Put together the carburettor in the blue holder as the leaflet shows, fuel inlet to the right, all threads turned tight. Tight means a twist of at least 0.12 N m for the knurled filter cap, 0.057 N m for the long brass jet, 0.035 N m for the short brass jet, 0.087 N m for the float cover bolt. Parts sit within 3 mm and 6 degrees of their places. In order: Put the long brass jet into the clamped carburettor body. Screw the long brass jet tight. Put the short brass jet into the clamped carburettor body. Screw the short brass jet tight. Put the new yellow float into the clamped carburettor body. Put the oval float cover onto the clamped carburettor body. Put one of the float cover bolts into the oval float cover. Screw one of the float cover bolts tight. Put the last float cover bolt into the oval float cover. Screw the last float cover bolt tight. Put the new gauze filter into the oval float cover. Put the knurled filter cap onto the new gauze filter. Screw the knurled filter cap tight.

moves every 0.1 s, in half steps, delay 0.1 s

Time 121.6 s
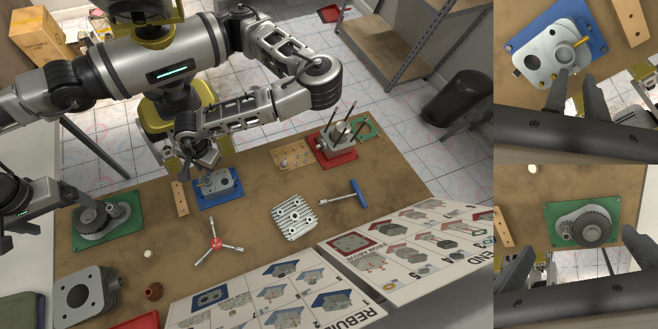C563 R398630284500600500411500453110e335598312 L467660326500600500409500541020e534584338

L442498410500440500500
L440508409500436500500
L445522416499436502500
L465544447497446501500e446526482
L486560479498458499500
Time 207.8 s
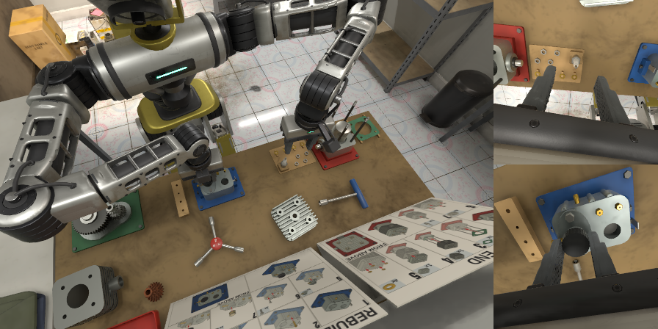C563 R470662320500600500600500507032e413592277 L535639333500600500402500479050e570580396

R500500500500608500500
R500500500500570500500
R500500500500528500510
R500500500500508500508
hold
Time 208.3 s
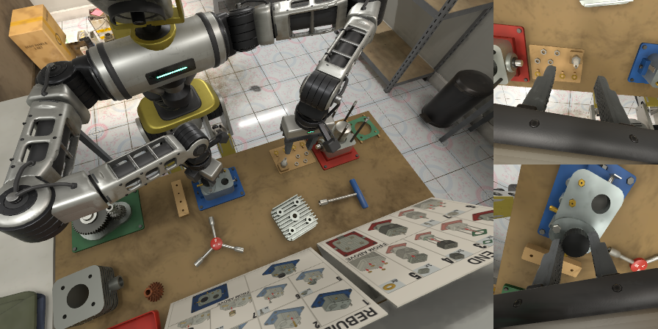C563 R470662320500600500585500448040e413592277 L535638333500600500402500479050e570580396

hold
hold
hold
R496474498
R489444494500500500540
R477418488500500500540
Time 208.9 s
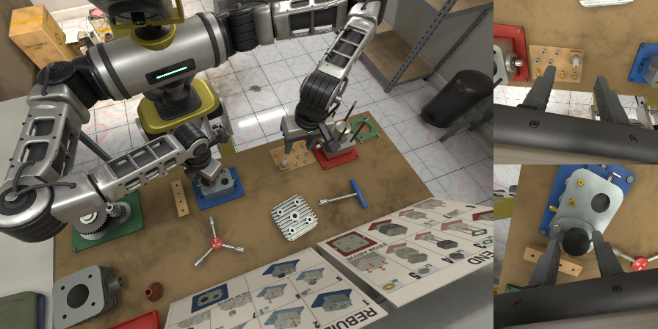C563 R469660320500600500585500447041e413591277 L535639333500600500402500479050e570580396

R467406482502500501538
R463404480
R464410483500498500500
R471430487
R481454490
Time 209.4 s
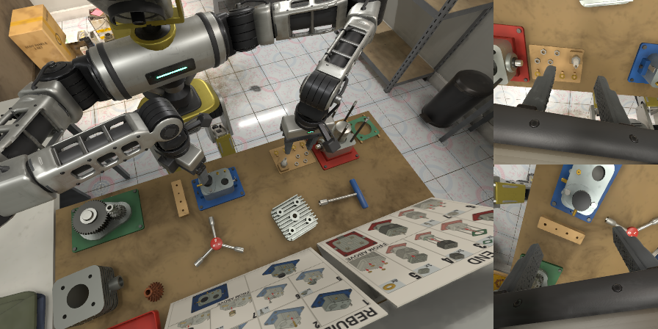C563 R461636316500600500585500447090e399579278 L535638333500600500402500479050e570580396

R492476494
hold
R500500500
hold
hold
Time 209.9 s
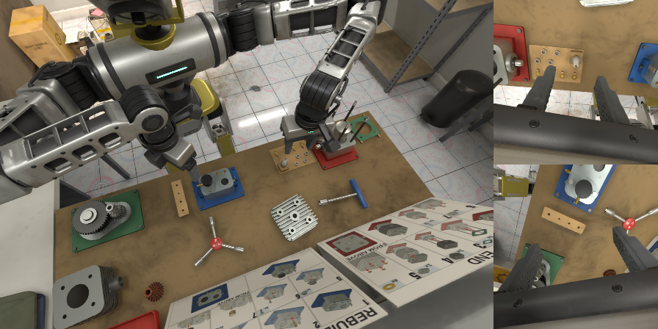C563 R459629314500600500585500447090e395577279 L535638333500600500402500479050e570580396

hold
hold
hold
hold
hold
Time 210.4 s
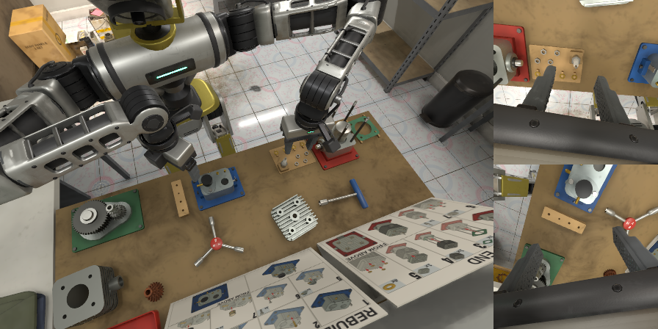C563 R458630314500600500585500447090e396577279 L535638333500600500402500479050e570580396

done
